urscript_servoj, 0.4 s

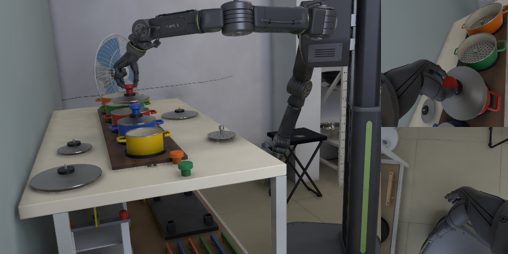R joints 7 23 -59 25 133 -11 27, 276 -276 441, 27 72 -64, 10 -68 -73, 81, tips 13 -10 103, 18 89 104, 3 90 105, -11 90 102, -24 88 86. L joints 97 42 -104 50 102 -50 -4, 704 354 1018, -2 0 -100, -98 18 2, 26, tips 24 -21 104, 20 -61 106, 4 -57 105, -9 -36 47, -18 -35 43. Torso joints 728. Base. Camera 172 1572 1177, 25 -94 -24, -97 -24 -6
servoj([0.1207, 0.3998, -1.0228, 0.4433, 2.3146, -0.1975, 0.4680]) # right
rq_move(0) # right
set_thumb([0.013, -0.010, 0.103]) # right
set_index([0.018, 0.089, 0.104]) # right
set_middle([0.003, 0.090, 0.105]) # right
set_ring([-0.011, 0.090, 0.102]) # right
set_little([-0.024, 0.088, 0.086]) # right
servoj([1.6911, 0.7248, -1.8080, 0.8709, 1.7792, -0.8771, -0.0653]) # left
rq_move(173) # left
set_thumb([0.024, -0.021, 0.104]) # left
set_index([0.020, -0.061, 0.106]) # left
set_middle([0.004, -0.057, 0.105]) # left
set_ring([-0.009, -0.036, 0.047]) # left
set_little([-0.018, -0.035, 0.043]) # left
set_torso([0.728])
set_base([0.000, 0.000, 0.0000])

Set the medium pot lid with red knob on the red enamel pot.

servoj([0.1202, 0.3993, -1.0199, 0.4424, 2.3151, -0.1987, 0.4649]) # right
servoj([1.6639, 0.7058, -1.7982, 0.8359, 1.7783, -0.8548, -0.0862]) # left
rq_move(220) # left
set_thumb([0.021, -0.045, 0.095]) # left
set_index([0.018, -0.047, 0.102]) # left
set_middle([0.005, -0.047, 0.101]) # left
set_ring([-0.009, -0.036, 0.046]) # left
set_little([-0.018, -0.034, 0.043]) # left
set_base([0.000, 0.000, -0.0001])
